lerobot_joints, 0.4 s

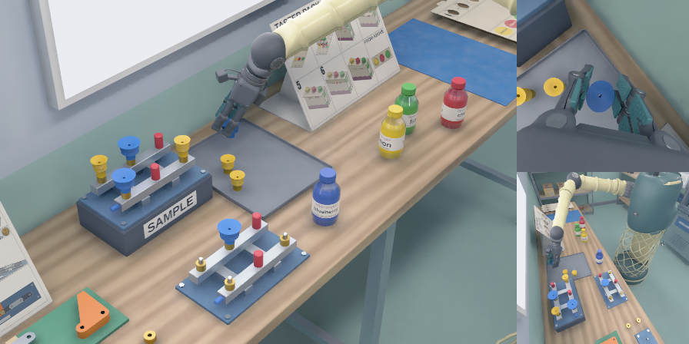R joints 105 23 56 77 92 44 41, 993 -82 895, 45 12 -88, 27 -96 0, 42. Torso joints 624. Camera 267 1372 1996, 32 -72 -61, -92 -40 0
{"j1.pos": 104.7, "j2.pos": 23.5, "j3.pos": 56.0, "j4.pos": 76.9, "j5.pos": 91.5, "j6.pos": 44.1, "j7.pos": 40.9, "grip.pos": 38, "t1.pos": 623.6}

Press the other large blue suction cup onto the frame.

{"j1.pos": 105.0, "j2.pos": 23.2, "j3.pos": 56.0, "j4.pos": 77.3, "j5.pos": 91.4, "j6.pos": 44.2, "j7.pos": 41.5, "grip.pos": 37, "t1.pos": 623.7}
